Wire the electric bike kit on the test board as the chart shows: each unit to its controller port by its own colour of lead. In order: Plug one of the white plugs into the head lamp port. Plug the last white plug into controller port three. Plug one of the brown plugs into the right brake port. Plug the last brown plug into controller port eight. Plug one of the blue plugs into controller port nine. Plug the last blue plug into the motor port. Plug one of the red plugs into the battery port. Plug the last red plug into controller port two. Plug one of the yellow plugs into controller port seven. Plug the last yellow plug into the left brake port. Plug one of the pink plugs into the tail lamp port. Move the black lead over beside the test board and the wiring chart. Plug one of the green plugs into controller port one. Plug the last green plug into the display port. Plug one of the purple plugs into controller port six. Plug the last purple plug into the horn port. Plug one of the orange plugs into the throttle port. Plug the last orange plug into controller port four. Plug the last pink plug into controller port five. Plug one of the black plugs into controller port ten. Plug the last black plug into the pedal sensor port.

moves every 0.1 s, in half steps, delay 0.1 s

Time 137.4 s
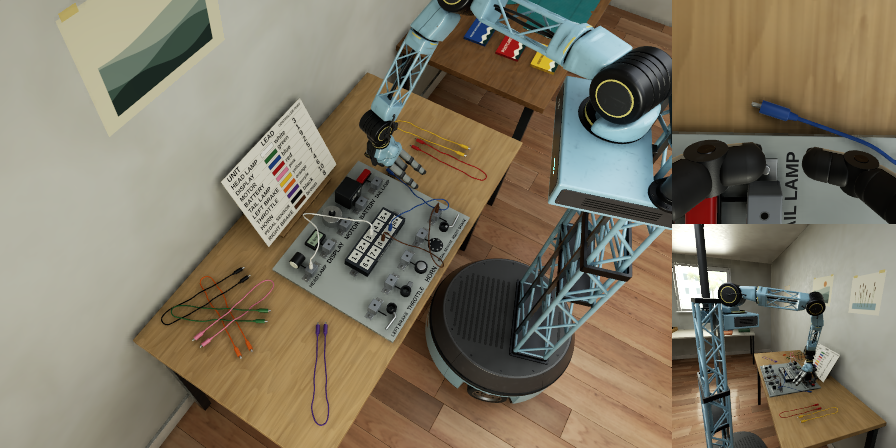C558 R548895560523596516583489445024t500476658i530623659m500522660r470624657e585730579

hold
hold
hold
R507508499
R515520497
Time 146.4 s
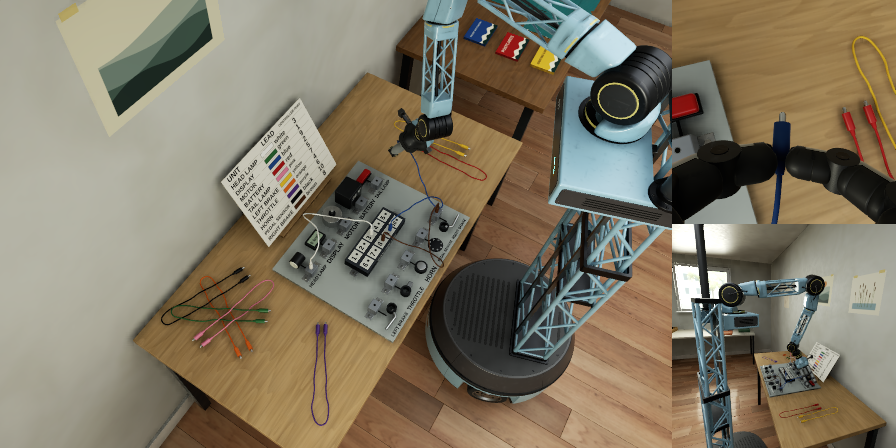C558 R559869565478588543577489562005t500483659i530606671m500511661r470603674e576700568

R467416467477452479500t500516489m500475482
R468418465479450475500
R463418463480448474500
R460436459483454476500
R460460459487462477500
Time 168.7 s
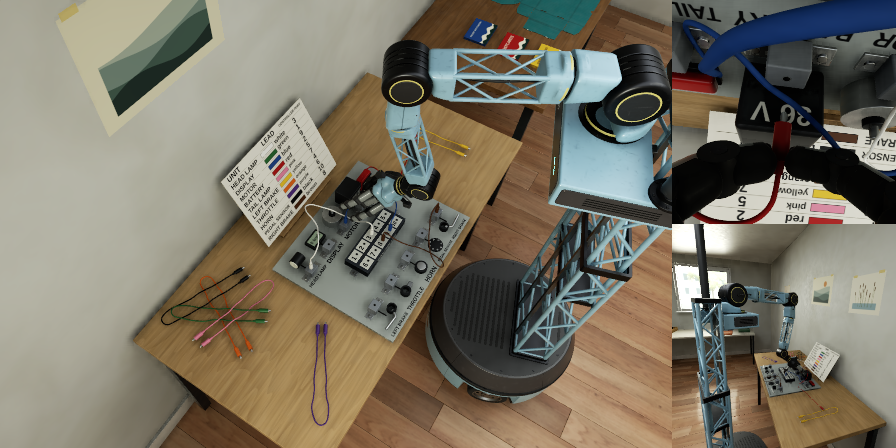C558 R524886527438569538452505412005t500483659i530594676m500511661r470593677e541724496

hold
R500504500
Rt500511494m500483490
Rt500512492m500481488r500501500
Rt500514492m500479487
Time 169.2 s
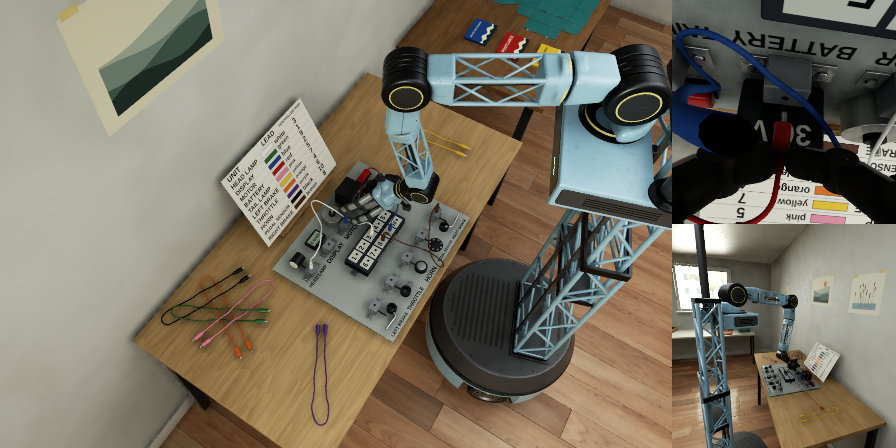C558 R524889527438569538452505412005t500483659i530594676m500511661r470593676e541728496

Rt500515491m500477485
Rt500517490m500475483
Rt500518488m500473481
hold
hold
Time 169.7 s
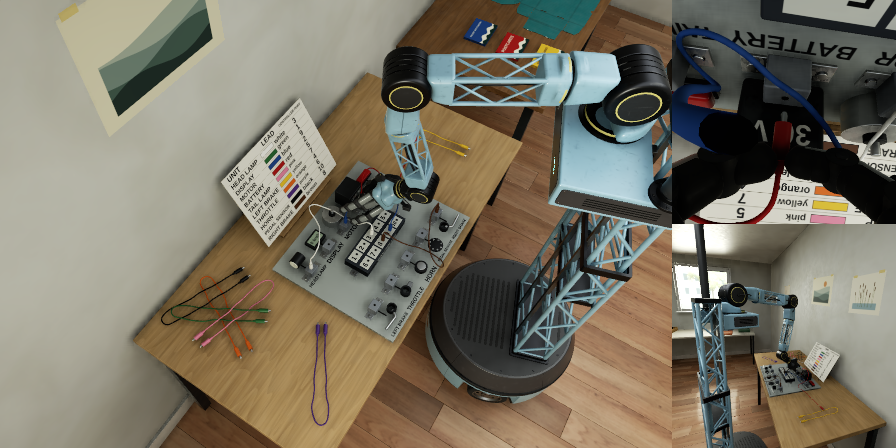C558 R524889527438569538452505412004t500483659i530594676m500511661r470594676e541728496

R500508500504500497500
R498514499
R498514499504500497500
R500514500
R499514502
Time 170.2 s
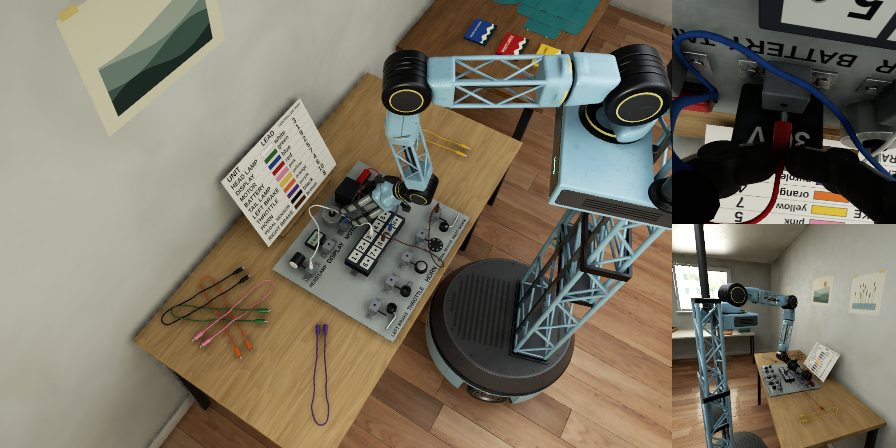C558 R524891527439569538452506412004t500483659i530595676m500511661r470594677e541730495

R499514502
R500510500504502497500
R503508499e500506496
R503514499
R502520501
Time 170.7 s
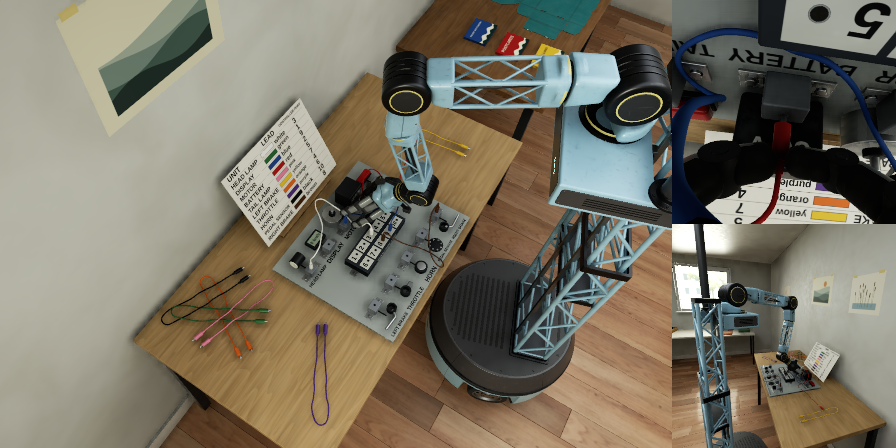C558 R525893527439569538452506412004t500483659i530596675m500511661r470594676e541731495

R500524500
R500528500
hold
hold
hold
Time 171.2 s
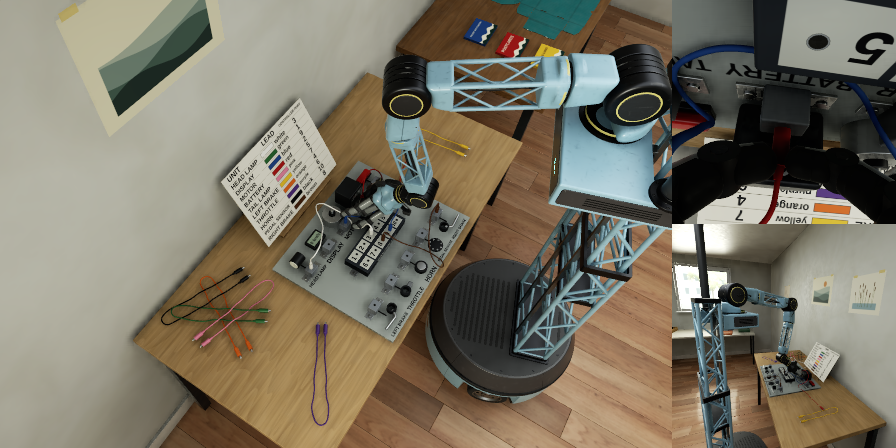C558 R525895527439569538452505412005t500483659i530596675m500511661r470593677e541735496

hold
Rt500518488
R500508500502500496500t500515490i500502500m500477484r500505498
R499506502499500493500t500507495i500514493m500490492r500512494
R495500504491502486500t500497499i500518490m500505498r500520489
R492490507484502478500t500494500i500516490m500509499r500522487
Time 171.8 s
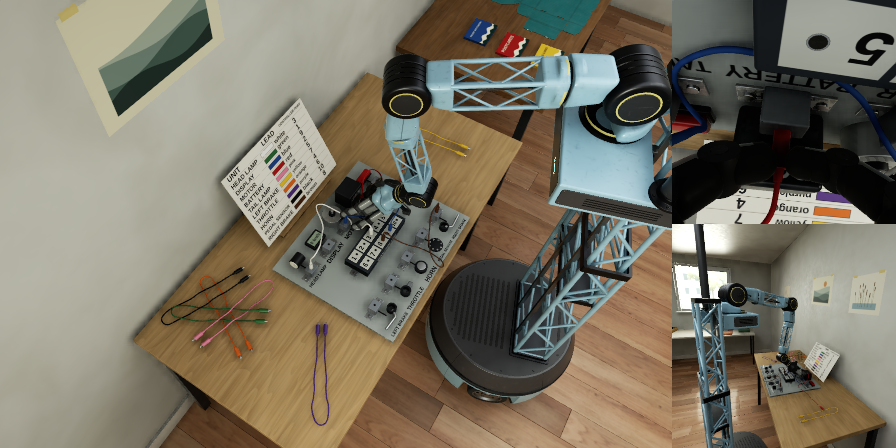C558 R525896527440571537452506412005t500483659i530601673m500511661r470595676e541733496

R489480508478500473500t500493500i500518486m500510500r500520487
R490476506478500473500m500507501r500521483
R494484503485500481500t500498499i500507494m500502500r500516486
R497494501t500500499r500507494
Rr500500501
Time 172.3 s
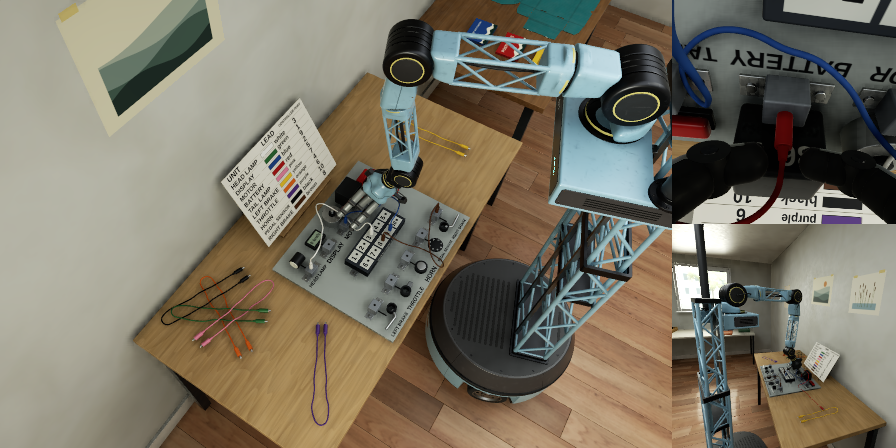C558 R523892528456586525452501412020t500477658i530625657m500521660r470625656e542718507

hold
Rm500501500
R505488498t500498500m500502500
R510472494r500501499e503470508
R517444493503498495500e502444488
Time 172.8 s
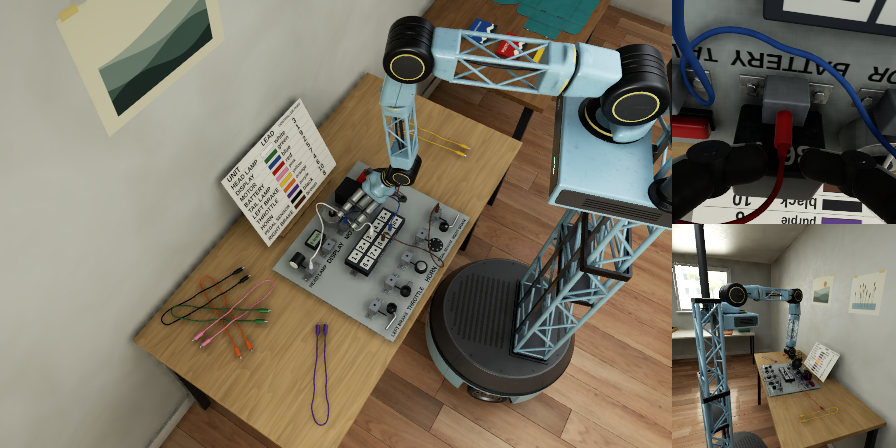C558 R523892528457587525452501412021t500477657i530625657m500521660r470623658e542716507

R521418495506496485500e502410454
R517414498509494478500e504400437
R509428500514494473500e504416419
R506442505516494470500
R502446505516496470500
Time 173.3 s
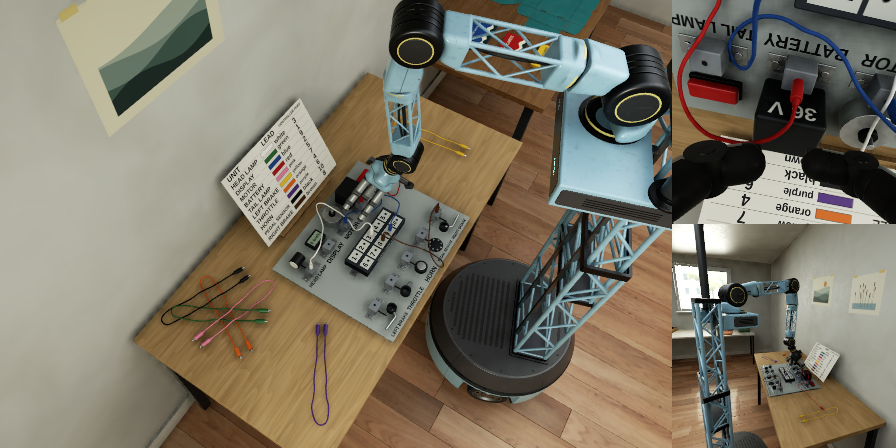C558 R528873527468590529457513411024t500475658i530625657m500522660r470623658e543696497

R503446504515496472500
R504448505515496472500
R504452509517498473500
R502454510516498474500
R503454506516498474500
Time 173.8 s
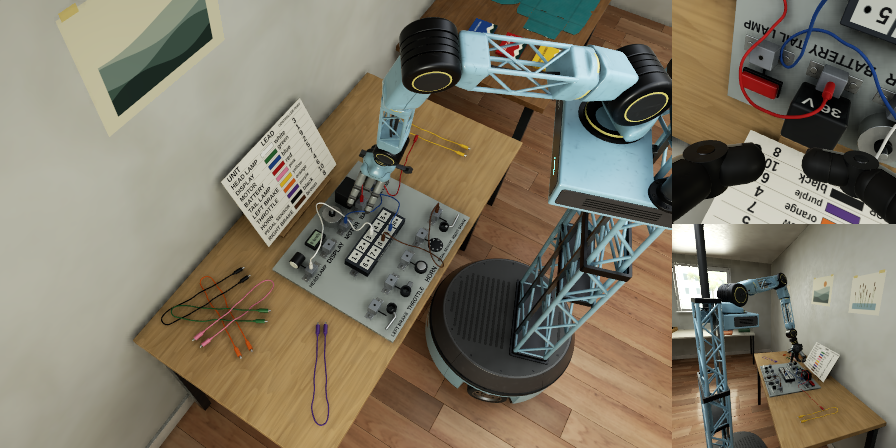C558 R530859530489592539466533412024t500475658i530625657m500522660r470623658e546687464

R511458522514494473500
R529476552507482470500
R546496576499472468500
R549512584490470472500
R546522576485472476500
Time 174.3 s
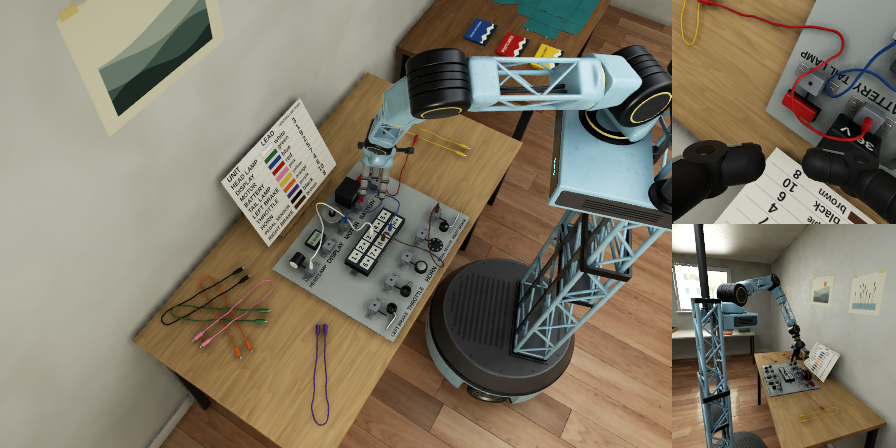C558 R536851539507589545489545412024t500475658i530625657m500522660r470623658e548688454

R545526569485472481500
R549526575484470478500
R554524587484466474500
R561524600484460469500
R566522602488456467500
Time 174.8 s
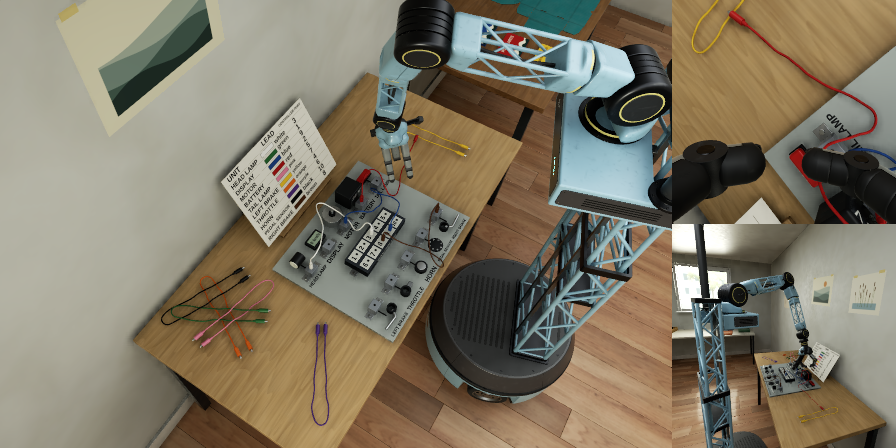C558 R550858560516592535524531408024t500475658i530625657m500522660r470623658e544688490

R567532601493454462500
R562550593496450460500
R550568578501450460500
R537582555505454464500e483626489
R526592536508458468500e486630475
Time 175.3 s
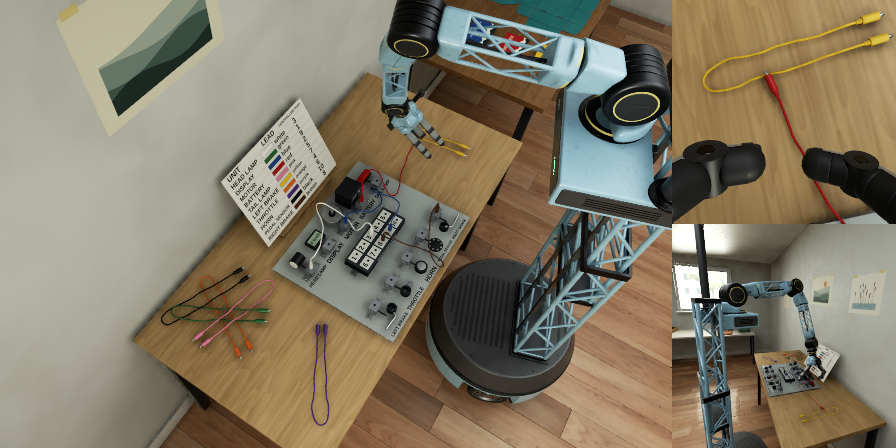C558 R568869585532587538569507428024t500475658i530625657m500522660r470623658e544705509

R521592529510458472500e492636460
R520590526511460474500e497638444
R517576520512466481500e503624438
R514560512510472485500e507602436
R505532507506482492500
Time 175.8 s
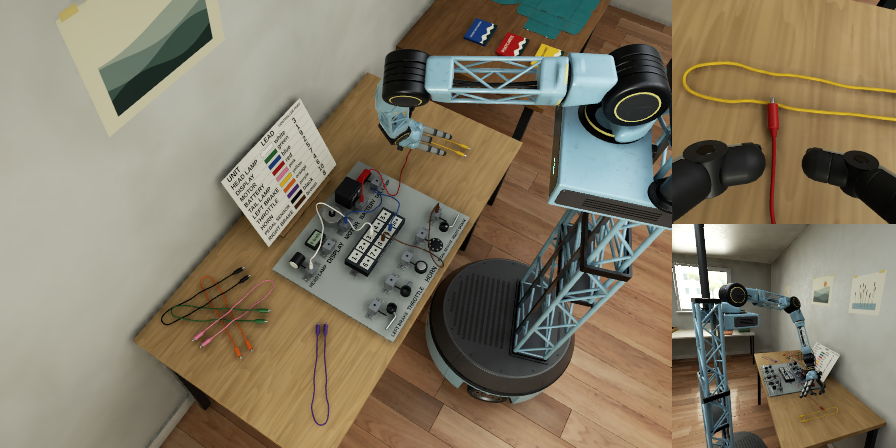C558 R574892594536574556590489457024t500475658i530625657m500522660r470623658e543738502

R502514501
R498502499
R500500500502500501500
hold
R503508508
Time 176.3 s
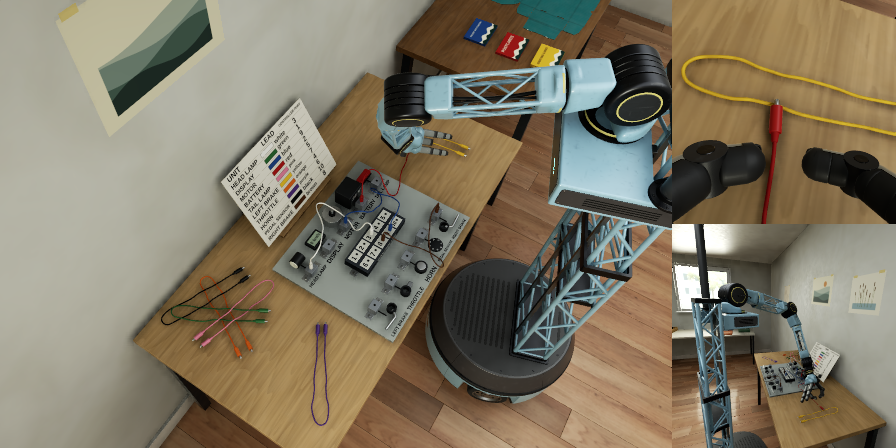C558 R575897596534571561592487464024t500475658i530625657m500522660r470623658e543746496

R507518522
R514530534502500501500
R514540539
R511540531
R505532516
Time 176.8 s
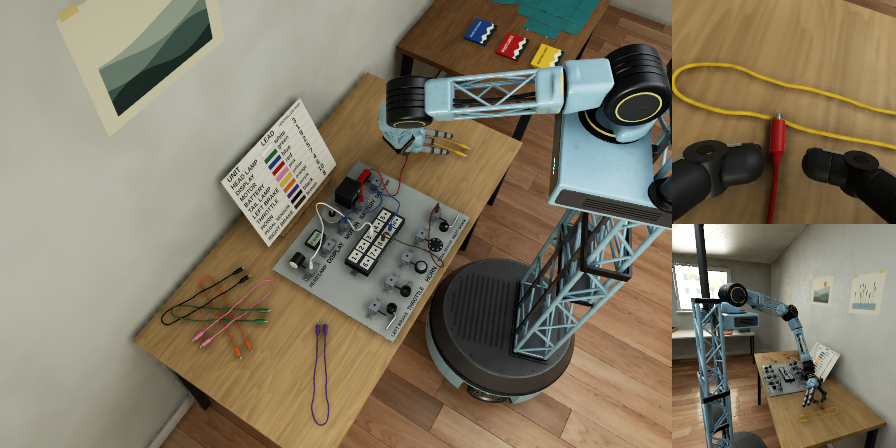C558 R577903602534571562592487464024t500475658i530625657m500522660r470623658e546753501

R502526505
R500520500
R500512500
Rt500500501
hold
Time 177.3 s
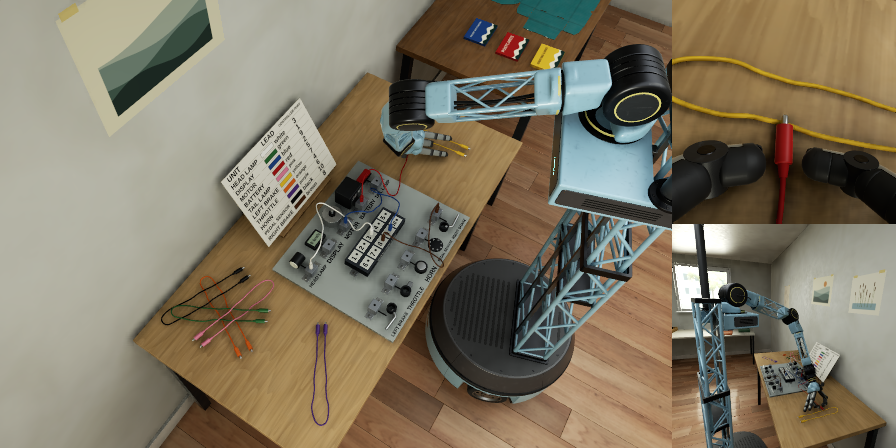C558 R578909604534571562592487464023t500476657i530625657m500522660r470624658e548759504

Rr500502498
hold
Rt500503501m500496500r500501499
Rt500504501
Rm500496501
Rt500503501m500496501
Rt500503501m500495500
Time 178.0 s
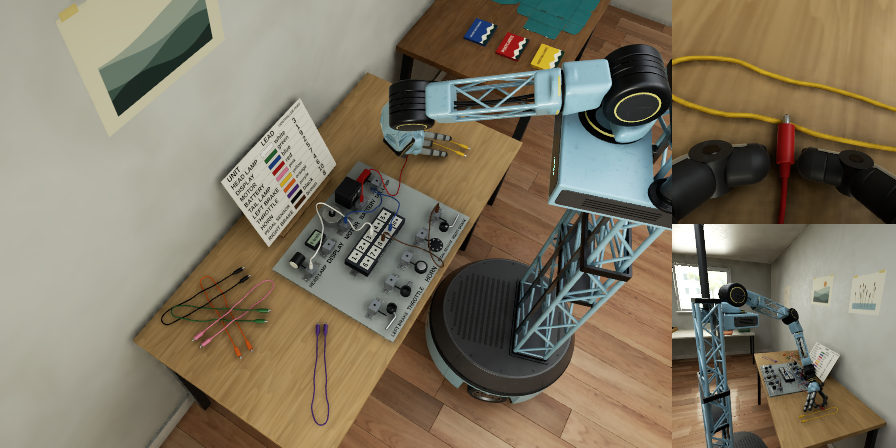C558 R578909604534571562592488464016t500479657i530625657m500519660r470624658e548759504

Rm500495500
Rt500503501m500495500
Rt500504500m500495500
Rm500495500
Rt500500499m500498499
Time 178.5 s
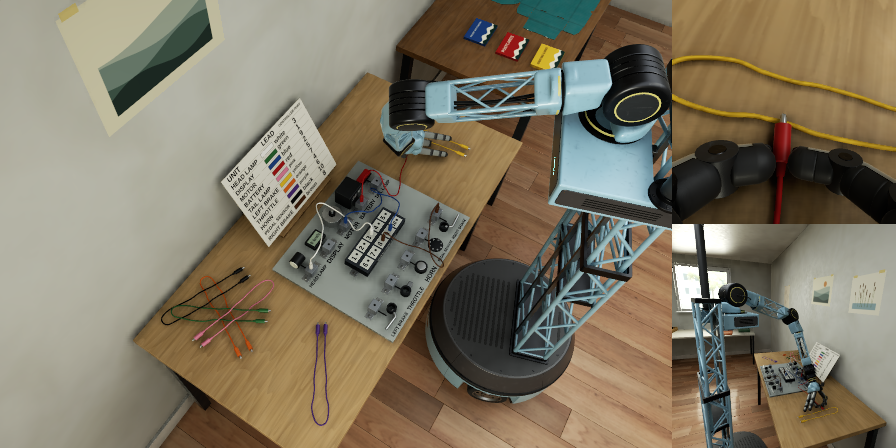C558 R577909604534571562592488464007t500483658i530625657m500512661r470624658e548759504

Rt500502498i500498502m500494496r500499501
Rt500504498i500496503m500492495r500498502
R503492499i500495504r500497503
R503474499t500505498i500496503m500492496r500496503
R500450500i500493505m500491495r500496503
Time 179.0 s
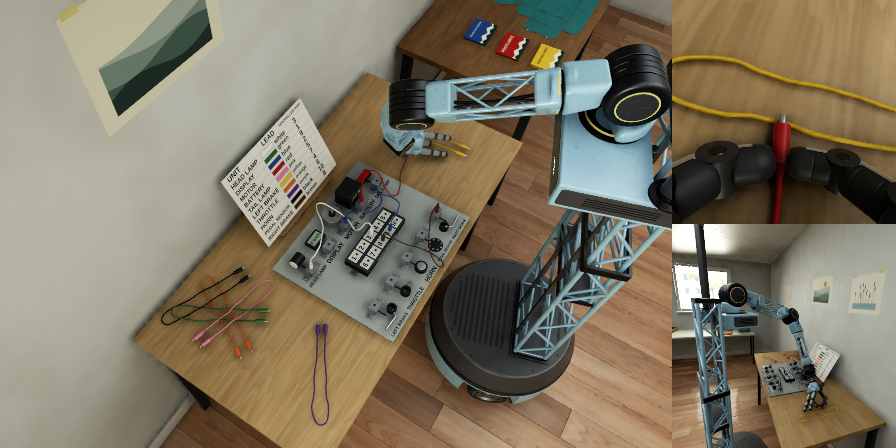C558 R578908604534571562592487464006t500482658i530621660m500511660r470622659e548758504

R498430499t500506497i500492506m500490495r500496503
R500432500i500492506r500492506
R500448500t500507497i500492505m500489494
R500470500t500508496i500492505m500488493r500492505
Ri500492505r500492505
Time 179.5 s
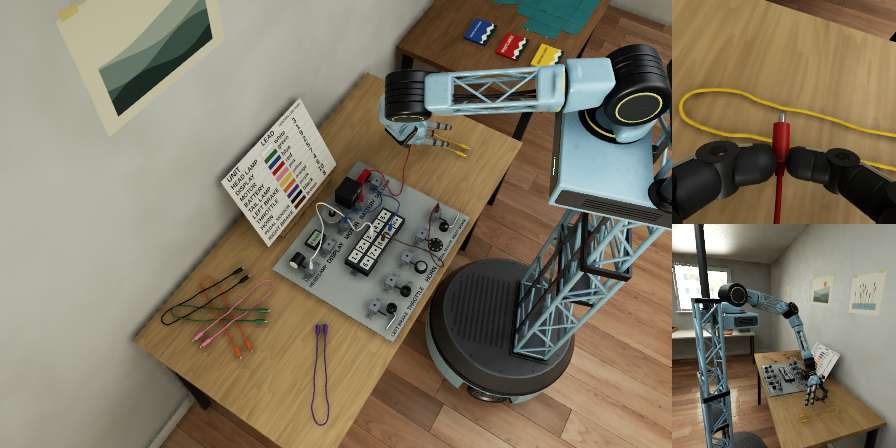C558 R578892604534571562593488464005t500483658i530609668m500511660r470612667e543745500

Ri500492505m500487493r500492505
R502500501i500492504r500492505
Ri500493503r500492504
Ri500494503r500494503
R499498497r500495502
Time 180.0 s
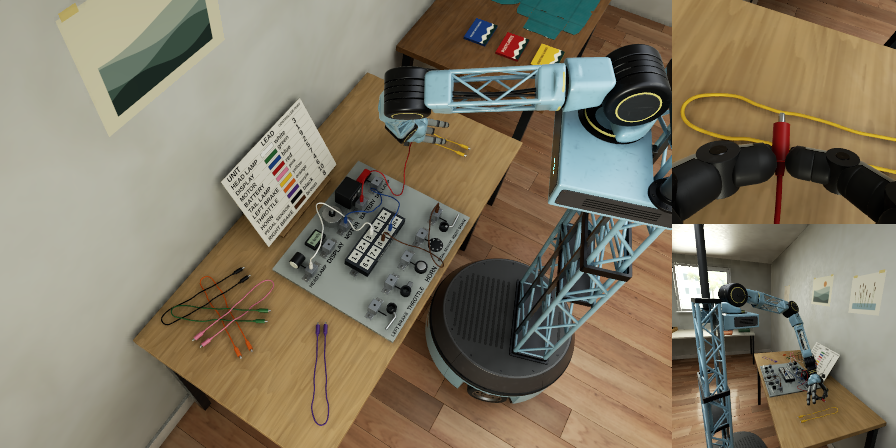C558 R578892604534571562592487464005t500483658i530598674m500511661r470601673e543744500

R496484491496508503500r500495502
R490466484491518504500e497422557
R486448479487526507500t500509495m500486491r500498501e501392575
R486440475486530509500t500510494m500484490e512378594
R484434471484532510500t500512493m500481488e524372605
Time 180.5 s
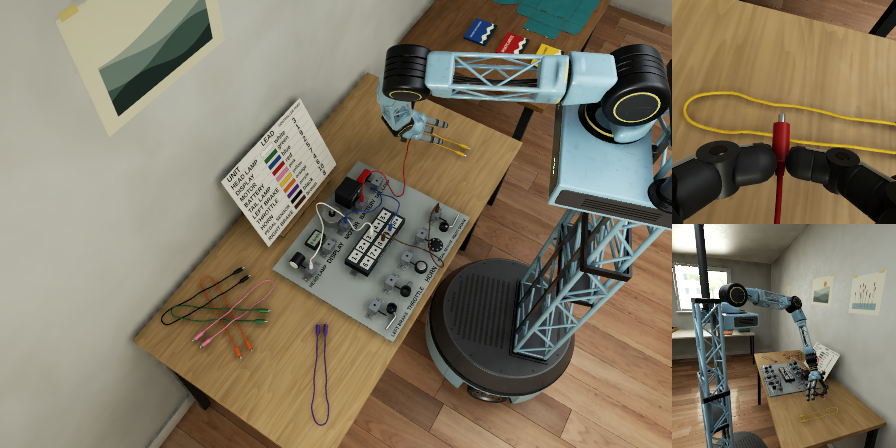C558 R576885601538575554588488454005t500483658i530595676m500511661r470595676e543731509

R483430468483534511500t500513492m500479486e536370604
R482424466484538514500t500514492i500501499m500478486r500501500e546370601
R482420461483542516500i500502499m500478485r500502499e554376591
R479408458481546519500t500515491m500477484r500502499e555374567
R476400451479550523500m500476484e557374550
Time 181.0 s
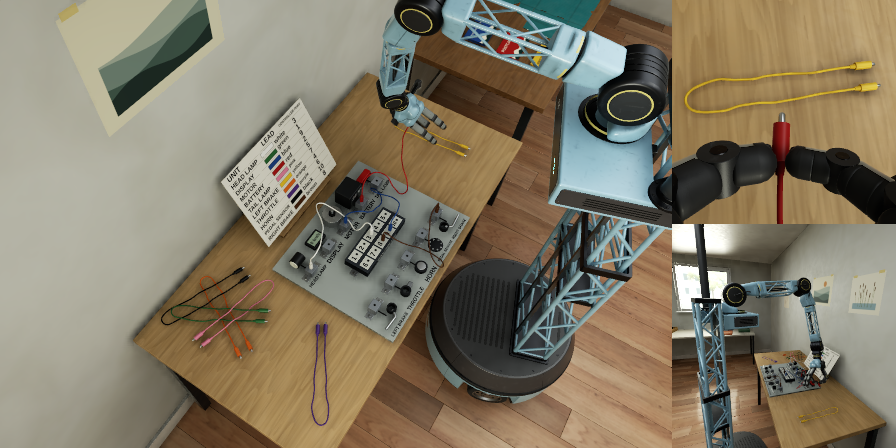C558 R572867591542586531571491430005t500483658i530596676m500511661r470596676e552698532

R475400444482552527500t500516490m500476483
R473410436483554527500
R469434421485556528500i500499500m500474482r500499500
R461460405489556530500
R455482393492556532500i500498501r500498501
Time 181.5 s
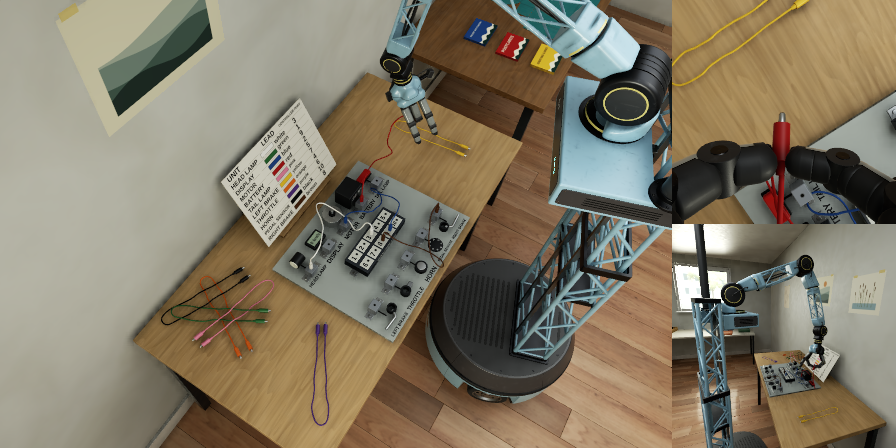C558 R564844574526597502533493406005t500483658i530597675m500511661r470597675e568667542

R453494387495554531500
R456498386497554532500
R456500385501554532500
R456498382506552532500
R453500378508552531500e481504472
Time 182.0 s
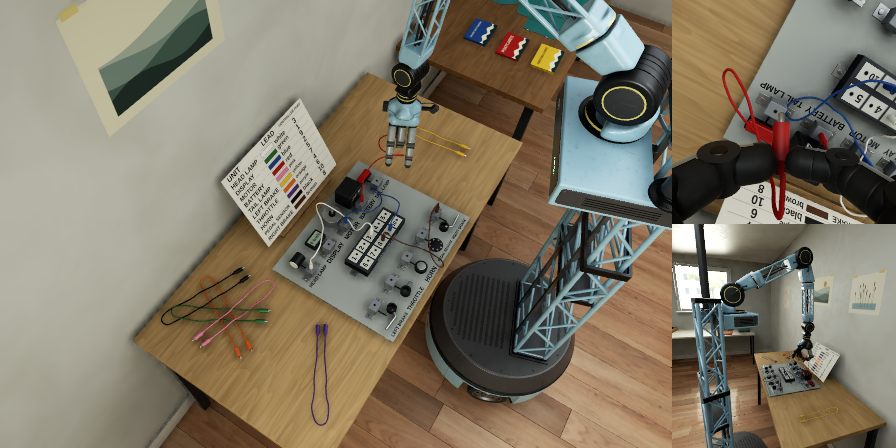C558 R551842545496600496485495401005t500483658i530595676m500511661r470595676e573659541

R453502378511552531500e468516458
R456508386514552530500e449530433
R459522393517552527500e432552410
R462538399520554526500e425578411
R467554413524554524500e423598401
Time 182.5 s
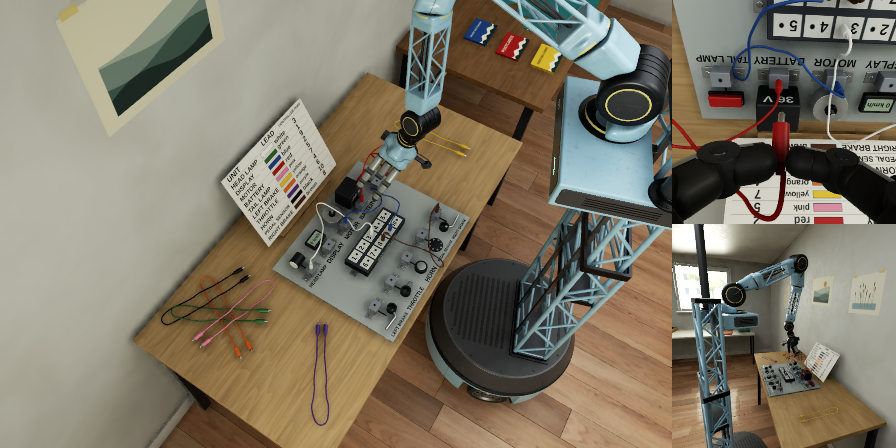C558 R538844515473595516441497419005t500483658i530595676m500511661r470595676e561664525

R472564424526552520500e427610385
R474570428527550517500e435616369
R474570428528550515500e449620369
R474574432529550513500e462628379
R476576438529546509500
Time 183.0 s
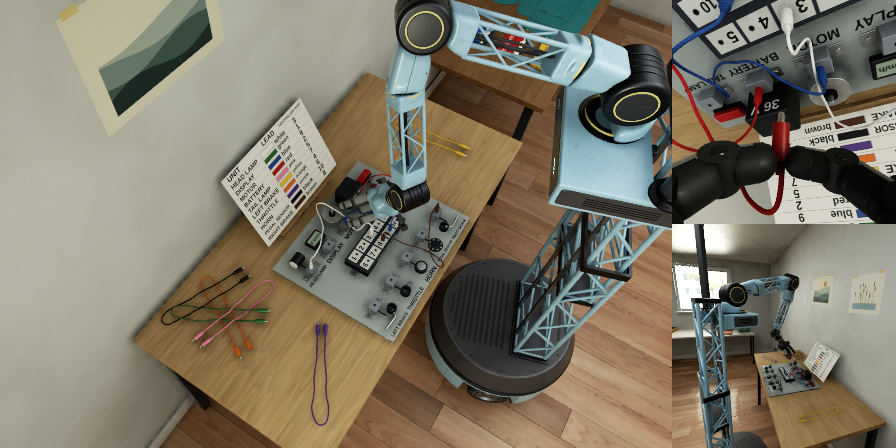C558 R529860496474582550410499456004t500483658i530595676m500511661r470595676e544692496

R480580447524540506500
R487586460516526504500
R493588478511514501500
R499570493
R501546498
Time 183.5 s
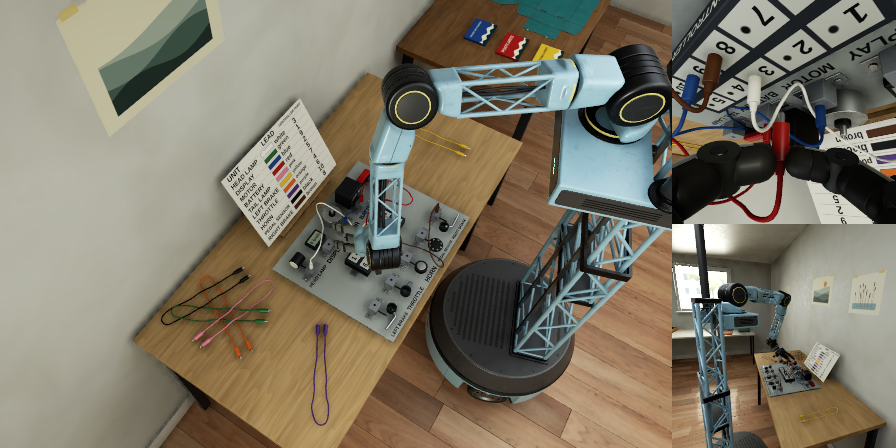C558 R524881484490570571401500485004t500483658i530595676m500511661r470595676e540725476

R500522500
Rt500513492i500498501m500479486r500498501
R500498500499500502500t500510494i500496502m500485490r500496502
R500498500t500508495i500497501m500487492r500497501
Ri500499500r500499500
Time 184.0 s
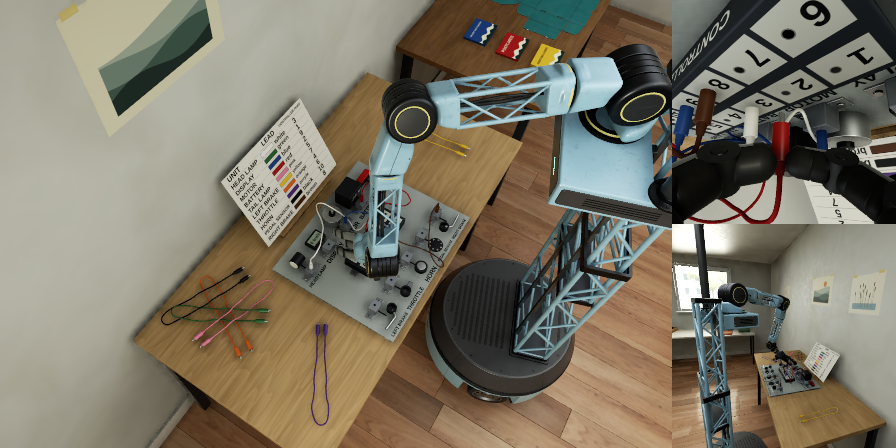C558 R525888484489569571401500485005t500483658i530593677m500511661r470593677e541731474

Ri500502499r500502499
hold
R500506500504500502500
R499514497513500505500
R498520495516500504500
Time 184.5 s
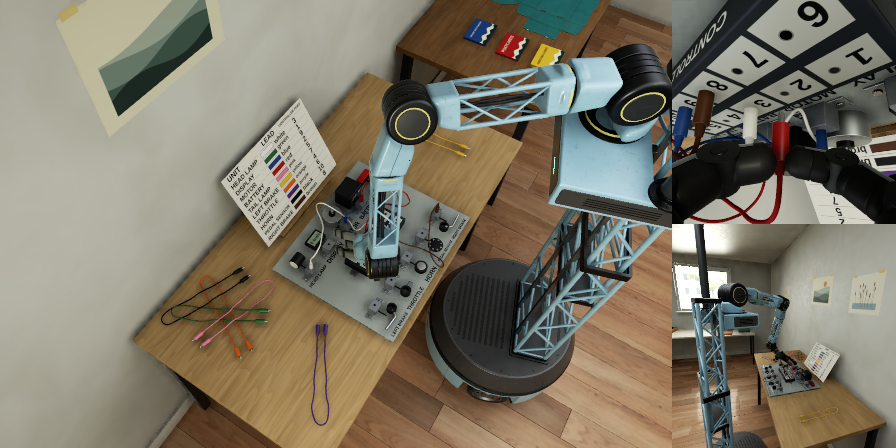C558 R524888484489568573401499485005t500483658i530593677m500511661r470593677e541732473

R500520496513500505500t500509495i500501499m500486491r500501499
R501516498m500487492r500501500
R502514501504498502500
R500514500
R501518498
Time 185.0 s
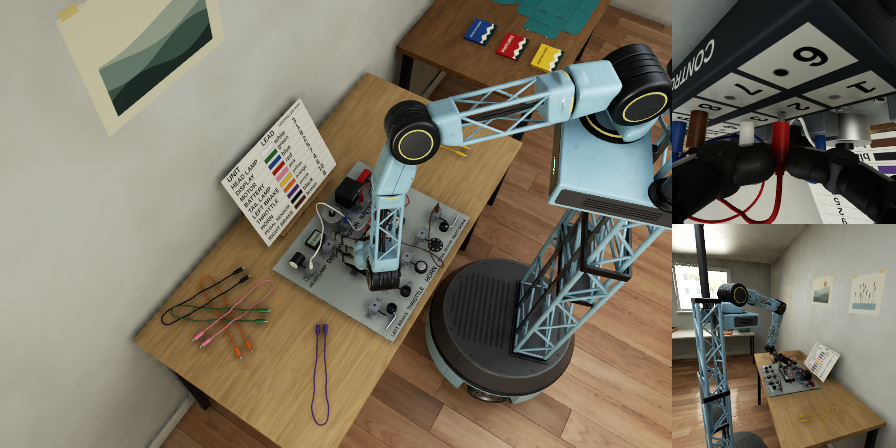C558 R524893484487561578401498485005t500483659i530594676m500511661r470595677e543741466

R501520498t500510494m500485490
R500522500t500512493m500482488
R500518500t500513492m500480487
Rt500515491m500478485
Rt500516490m500476483
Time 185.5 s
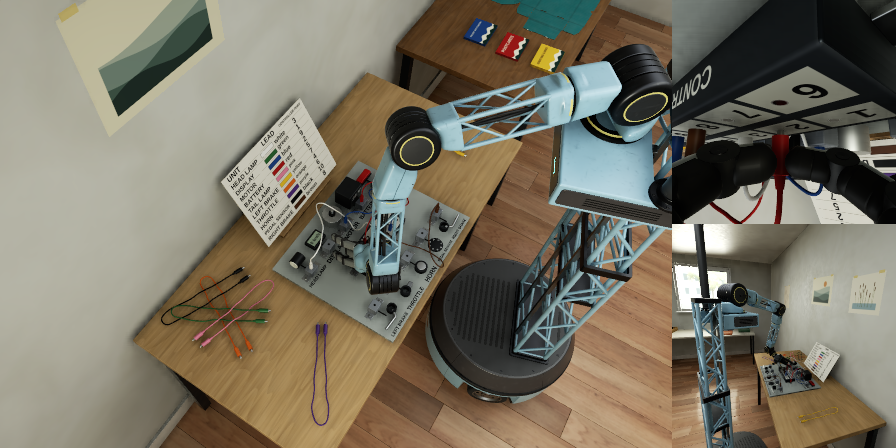C558 R524896483487561578401498485005t500483658i530594676m500511661r470594677e544744465

R501506503t500517489m500474482
hold
hold
hold
R499502502496502498500t500510494m500485491
R501500503492500498500t500501499m500498499
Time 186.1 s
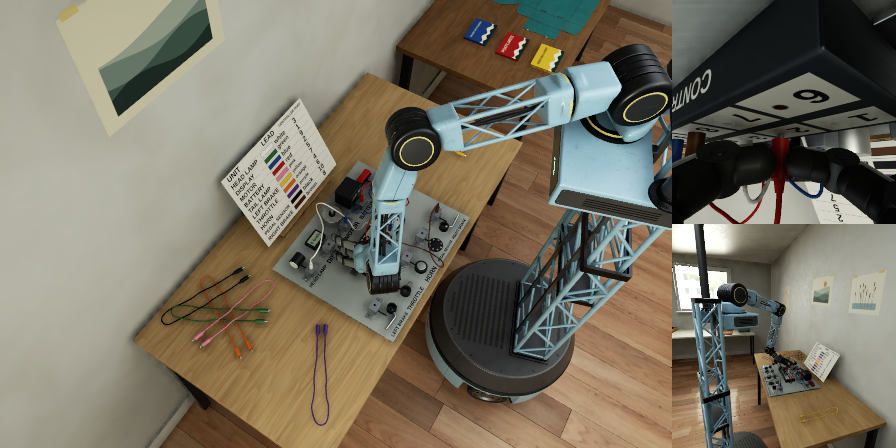C558 R524896484486561578401498485005t500483658i530594676m500511661r470594677e544745465

R499492506478500495500t500499500m500501500
R499484511462500491500
R498476517451500490500t500498500m500501500
R500476518451500490500t500498500m500502500
R499482511467500494500t500494500i500502499m500505500r500502499
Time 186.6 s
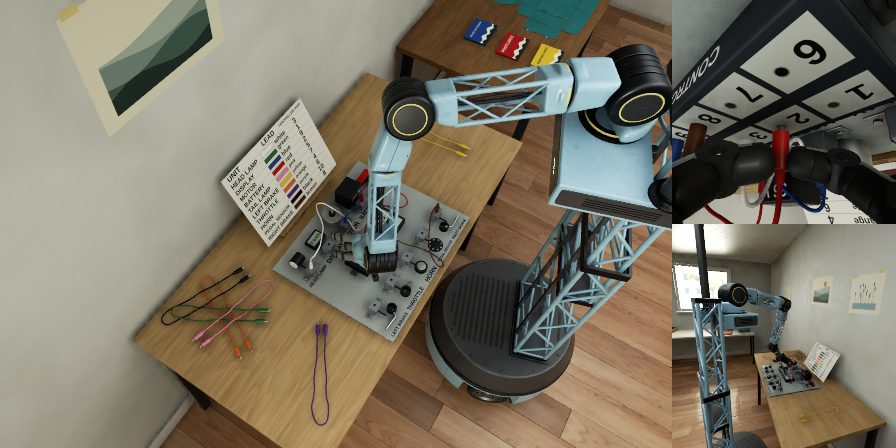C558 R524894485490579561401499485007t500482658i530594676m500512661r470594677e540731482

Rt500492500i500514493m500510499r500516491
Rt500496499i500517491m500507499r500521488
Rt500500499i500520488r500520487
Rt500505500i500519486m500498500r500517487
R501500503t500508500m500495500
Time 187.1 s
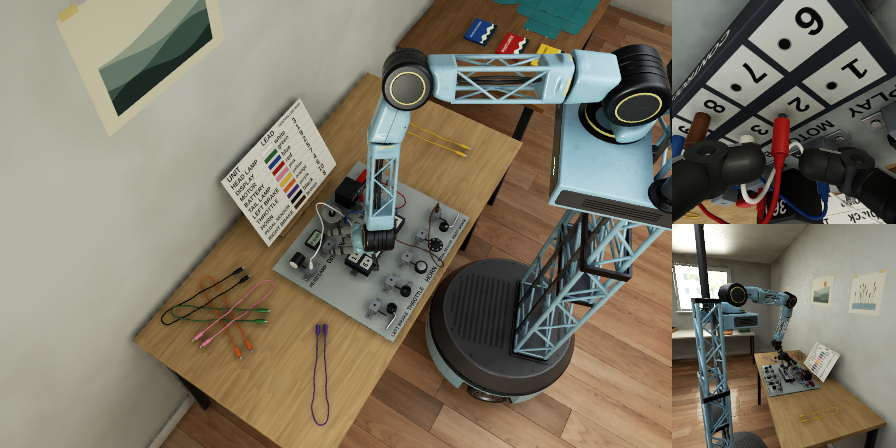C558 R524892486492587549401499485021t500476658i530611667m500520660r470613666e540725493

R503500504501502498500t500506500m500495500r500507494
Rt500504500m500495500
Rt500503500m500495500
Rt500503500m500495500
Rt500504500m500495500
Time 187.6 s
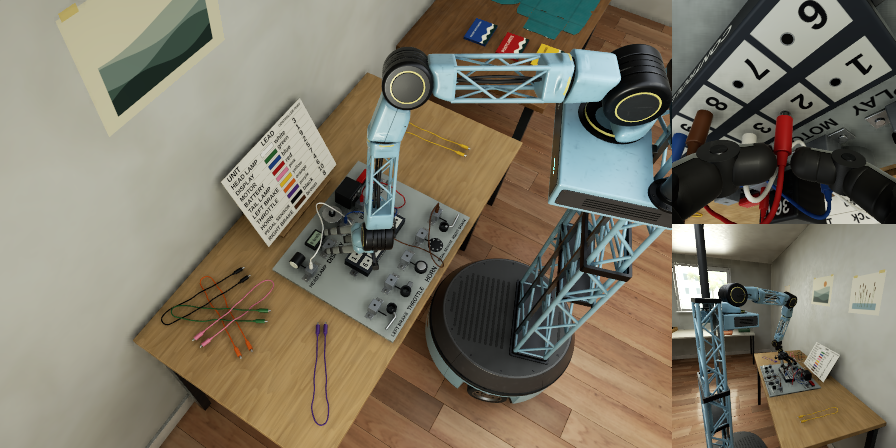C558 R524892486493587550401500486008t500483658i530624657m500514660r470624657e540725493

Rt500500499m500498499
Rt500506496i500497503m500488493r500496504
Rt500511492i500495505m500480486r500493506
Rt500515490i500492506m500476483r500493506
R500504500i500492506r500492506
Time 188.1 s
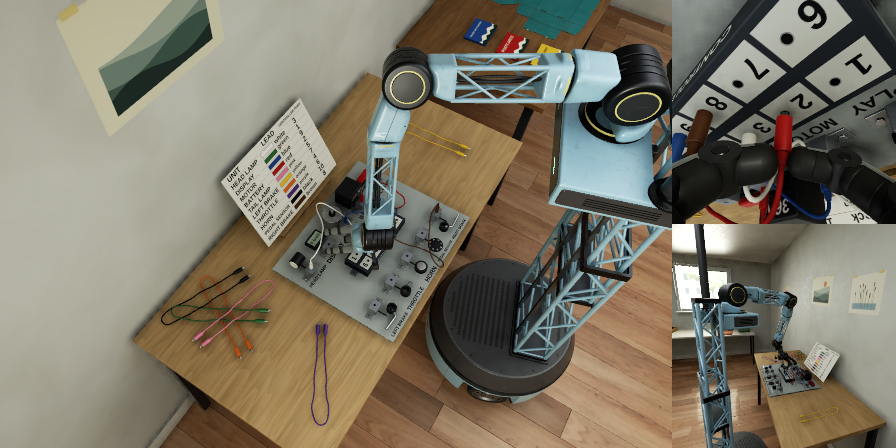C558 R524892486493587550401500486005t500484658i530621660m500512661r470620661e540725493

R500508500t500516490i500492506m500474483r500492506
R499512497i500492505r500492506
R499516497i500492505r500492505
R502518496i500492505r500492505
R502520496i500492505r500492505
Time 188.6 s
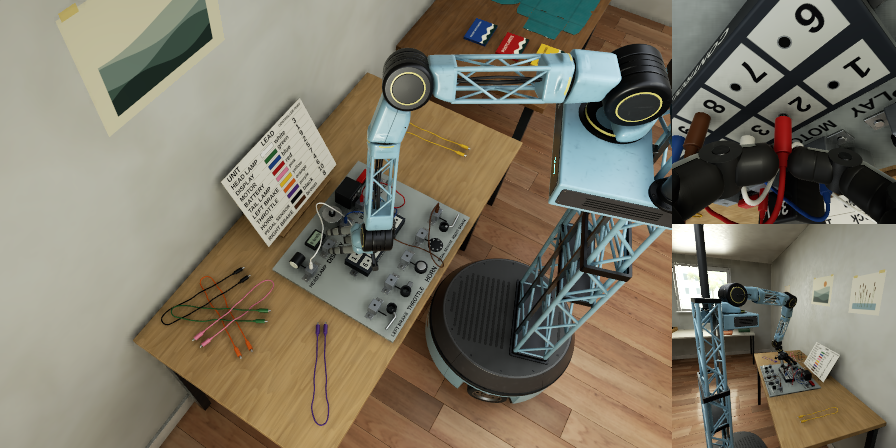C558 R524893486493587550401500486005t500484658i530609668m500512660r470610669e540726493

R500514496i500492505r500492505
R500512496i500491504r500494503
hold
Ri500495502
Rr500497501
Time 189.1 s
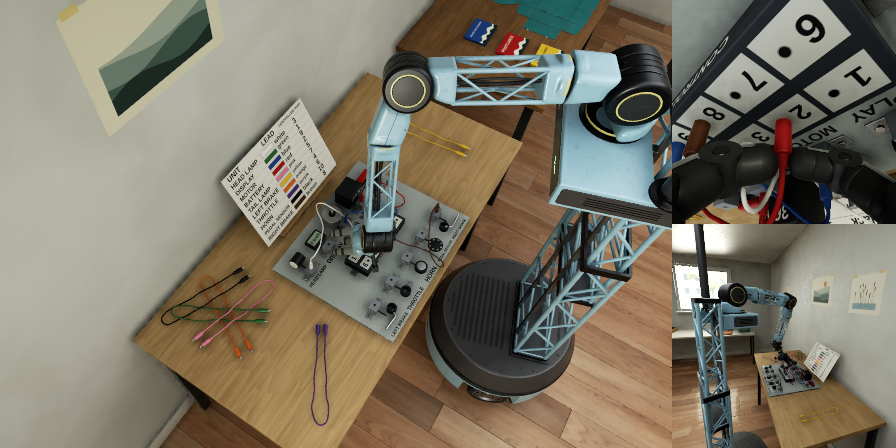C558 R524894485493586550401500486005t500484658i530596675m500513660r470599675e540727492

hold
Rt500514492m500477486
R500508496t500506497m500490495r500501500
R500502496t500499500i500501500m500499500r500502499
Rm500501500
R502502496t500499500
Rt500499500m500502500
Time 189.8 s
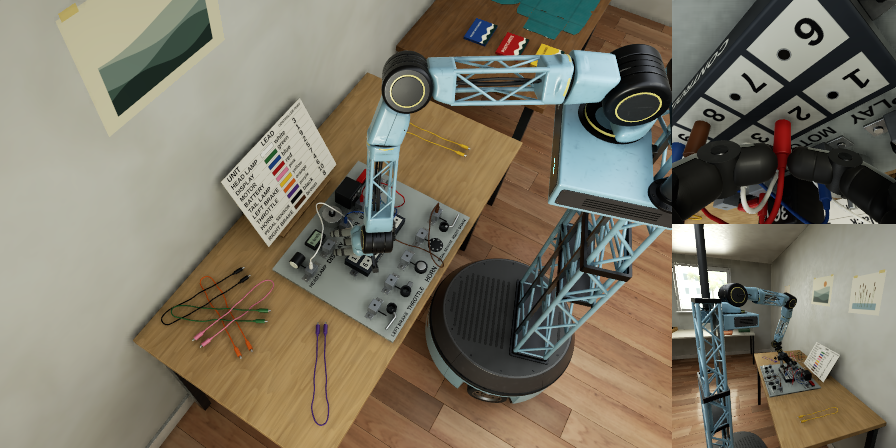C558 R524894485493587550401500486007t500483658i530596676m500513661r470598675e540726492

Rt500497500i500501499m500503500r500502499
R499500502t500494500i500508496m500507500r500508496
Rt500495500i500517491r500515491
Ri500517490r500518488
Ri500516489r500516489
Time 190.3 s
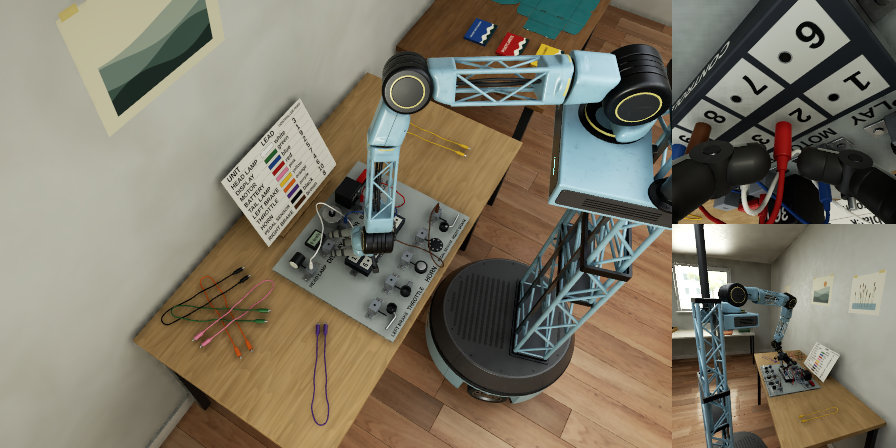C558 R524894485493587550401500486018t500478658i530608670m500520661r470608669e540727492

Ri500513490r500511492
Rt500498500i500510492m500502499r500507494
Rr500504497
hold
R501494498
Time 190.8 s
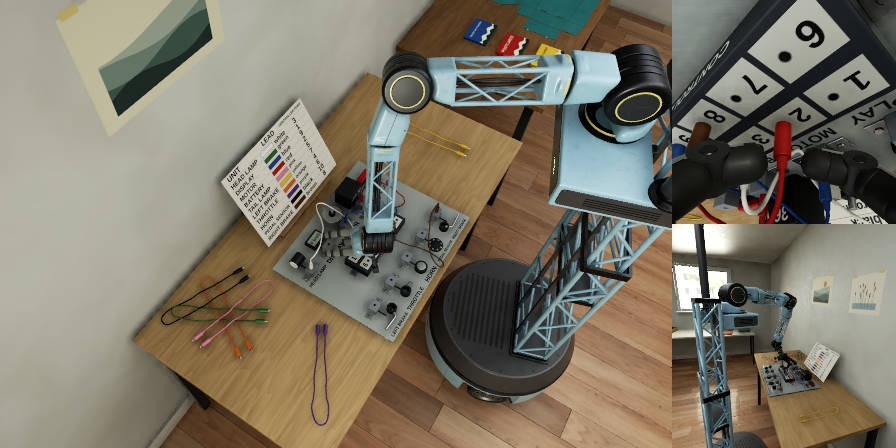C558 R524894485493587550401500486022t500477658i530623658m500522660r470624658e540727492

R502478492i500501499
R505456487499498502500
R514430491494496508500
R521414502488492514500
R526420523483490520500
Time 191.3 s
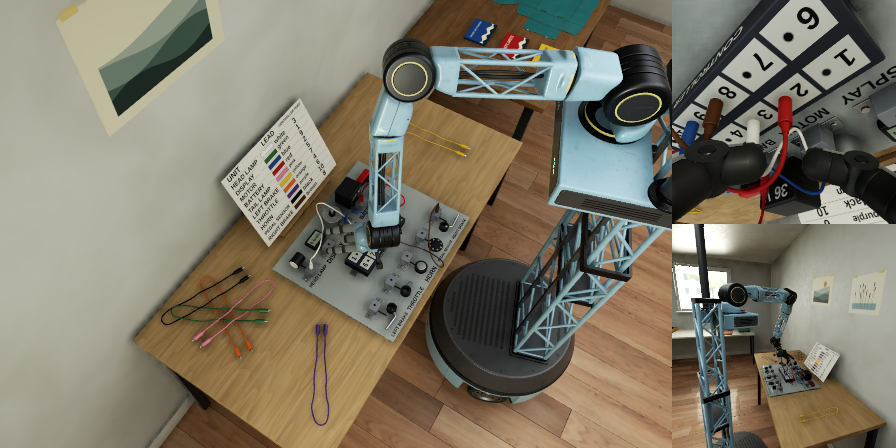C558 R526883483488588547401495484023t500476658i530624657m500522660r470624657e540717492

R531434536482488522500
R532442542482488522500
R535454545481486519500
R539470554481486515500r500500499
R541478560480486512500
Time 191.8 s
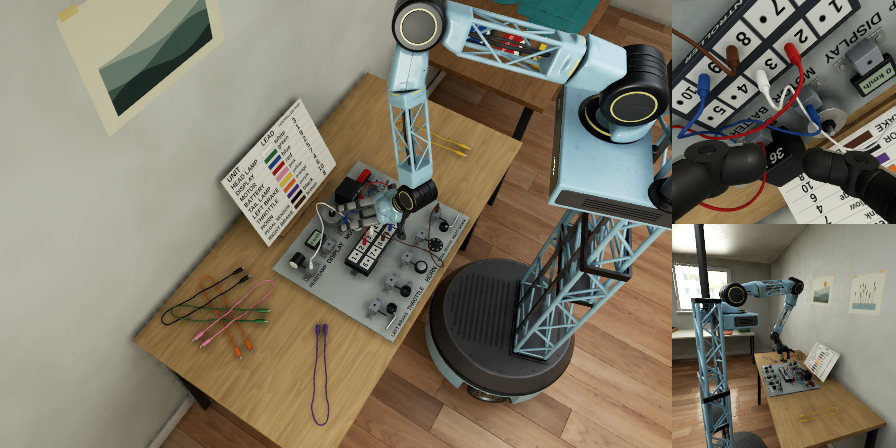C558 R534866492467590529407473475023t500476658i530625657m500522660r470624657e545697510

R541482560480484512500r500501499e550496641
R543490561482484509500e557500641
R545498564484484505500e564504633
R544502566482482504500
R544502566482482504500
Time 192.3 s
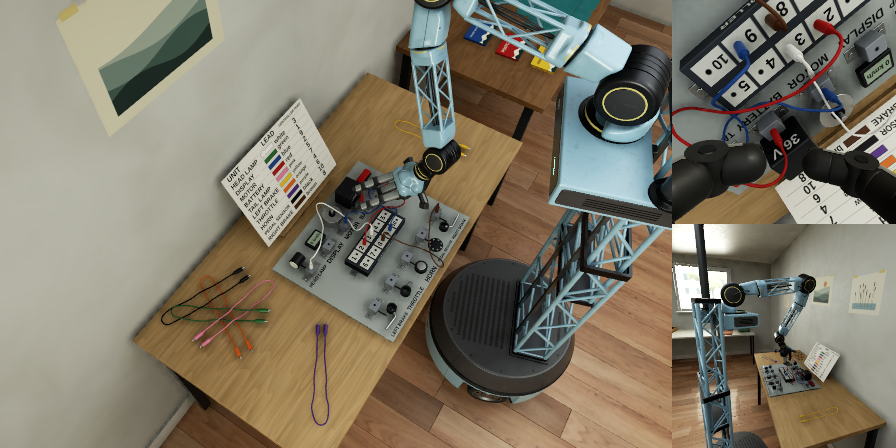C558 R546863507457590509414462467023t500476658i530625657m500522660r470625656e558695543

R544502566485484503500
R544502563485484503500
R540504562485484503500e607504615
R539502559486484502500
R537502555486486502500
